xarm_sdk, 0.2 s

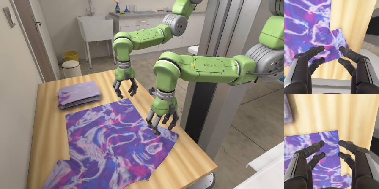R 323 -118 72, 0 0 -100, -100 -3 0, 36, tips 18 -26 146, 18 26 146, -18 26 147, -18 -26 147. L 248 154 70, 0 0 -100, -98 -18 0, 37, tips 18 26 147, 18 -27 147, -18 -26 147, -18 26 146. Base. Camera 465 533 518, -28 -78 -57, -94 33 1
right.set_servo_cartesian([323.3, -117.7, 71.5, -179.9, 0.2, -88.3])
right.set_gripper_position(240)
right.move_thumb(18.4, -25.7, 146.4)
right.move_index(18.4, 25.8, 146.3)
right.move_middle(-18.4, 25.9, 146.8)
right.move_ring(-18.4, -25.9, 146.8)
left.set_servo_cartesian([247.8, 154.3, 70.4, -179.9, 0.0, -79.7])
left.set_gripper_position(250)
left.move_thumb(18.4, 26.5, 146.7)
left.move_index(18.4, -26.6, 146.6)
left.move_middle(-18.4, -26.0, 146.7)
left.move_ring(-18.4, 26.2, 146.5)
base.move(0.0, 0.0, 0.0)

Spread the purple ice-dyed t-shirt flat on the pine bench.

right.set_servo_cartesian([321.8, -122.3, 68.4, -179.9, 0.2, -85.8])
right.set_gripper_position(242)
right.move_thumb(18.4, -25.6, 146.1)
right.move_index(18.4, 25.9, 146.0)
right.move_middle(-18.4, 26.5, 146.2)
right.move_ring(-18.4, -26.5, 146.2)
left.set_servo_cartesian([230.9, 157.1, 68.2, -179.9, 0.0, -81.7])
left.set_gripper_position(252)
left.move_thumb(18.4, 26.9, 146.6)
left.move_index(18.4, -26.9, 146.2)
left.move_middle(-18.4, -25.4, 146.4)
left.move_ring(-18.4, 26.6, 146.5)
base.move(-0.1, 0.2, 0.0)
